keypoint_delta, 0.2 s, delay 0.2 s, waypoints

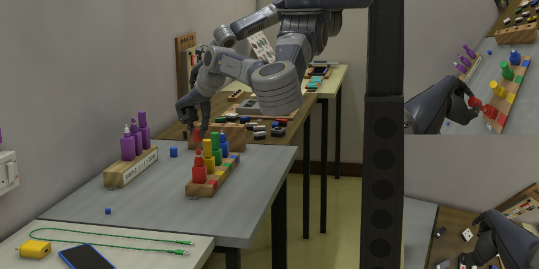R -18 405 2115, -1 100 0, -69 0 72, 47, tips 15 4 124, 15 89 125, 6 43 74, -10 40 66, -22 39 60. L -29 401 1526, 0 100 0, 68 0 -74, 10, tips 16 -30 124, 16 -65 125, 7 -45 63, -10 -42 56, -22 -41 51. Base. Camera 576, -1 26 97, 100 4 0

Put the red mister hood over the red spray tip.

R499501501498500504504500497t500501500i500500500m500500499r500500500l500500500 L501516494494500507508500492t501491498i502509497m500500500r500500500l501501501 B500500500
